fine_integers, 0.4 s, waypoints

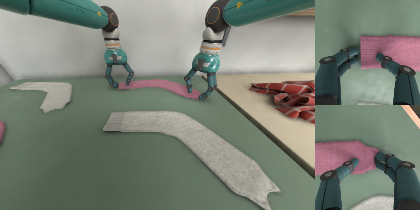R 588 -88 157, 3 5 -100, -58 -81 -6, 37, tips 0 -28 146, 12 26 146, -12 26 146. L 630 251 156, 1 -1 -100, 37 -93 1, 37, tips 0 27 144, 12 -27 146, -12 -27 146. Base. Head 9 36. Camera 192 12 361, 81 12 -58, 15 -99 0
58756,-8799,15714,-29378,9504,-273,3688,0,-2812,14559,1151,2584,14572,-1151,2588,14572,62952,25096,15623,30771,5873,123,3672,0,2703,14450,1152,-2678,14595,-1151,-2679,14583,0,0,0,1487,6206

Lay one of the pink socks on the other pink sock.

59036,-8407,15438,-29343,9485,-238,2881,0,-2314,14559,1151,2267,14662,-1152,2271,14662,63010,24940,15485,30843,5918,-7,2978,0,2406,14547,1151,-2280,14691,-1151,-2280,14679,24,-21,-3,1481,6208
